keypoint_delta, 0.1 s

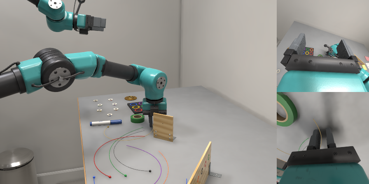R 55 456 1048, 2 99 13, 100 -1 -7, 21. L -159 68 1220, 97 15 18, 21 -20 -96, 94. Camera 479, -1 29 96, 100 3 0

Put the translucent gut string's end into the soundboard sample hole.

R500499498500502492500502492 L500500500
